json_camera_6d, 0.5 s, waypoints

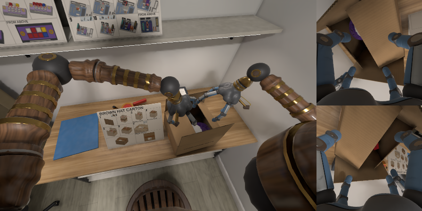R 323 3 751, -43 53 73, -90 -28 -32, 175, tips 0 -100 178, 94 0 179, 0 94 179, -95 -1 179. L 153 52 719, 38 45 81, -74 67 -2, 132, tips 0 76 179, 75 0 179, 0 -75 179, -75 0 179. Base. Camera 906, 0 -62 -78
{"right": {"position": [0.323, 0.003, 0.751], "rotation": [-0.032, 0.799, -0.601, -0.904, -0.280, -0.324], "gripper": 0.175, "thumb": [0.000, -0.100, 0.178], "index": [0.094, 0.000, 0.179], "middle": [0.000, 0.094, 0.179], "ring": [-0.095, -0.001, 0.179]}, "left": {"position": [0.153, 0.052, 0.719], "rotation": [0.550, 0.591, -0.590, -0.742, 0.670, -0.021], "gripper": 0.132, "thumb": [0.000, 0.076, 0.179], "index": [0.075, 0.000, 0.179], "middle": [0.000, -0.075, 0.179], "ring": [-0.075, 0.000, 0.179]}, "base": [0.000, 0.000, 0.000]}

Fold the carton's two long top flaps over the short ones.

{"right": {"position": [0.270, -0.057, 0.766], "rotation": [0.446, 0.858, -0.255, -0.852, 0.319, -0.415], "gripper": 0.170, "thumb": [0.000, -0.095, 0.179], "index": [0.095, 0.000, 0.179], "middle": [0.000, 0.094, 0.179], "ring": [-0.094, -0.001, 0.178]}, "left": {"position": [0.182, 0.105, 0.635], "rotation": [0.040, 0.858, -0.512, -0.985, 0.120, 0.126], "gripper": 0.131, "thumb": [0.000, 0.075, 0.179], "index": [0.074, 0.000, 0.179], "middle": [0.000, -0.075, 0.179], "ring": [-0.075, 0.000, 0.179]}, "base": [0.000, 0.000, 0.000]}
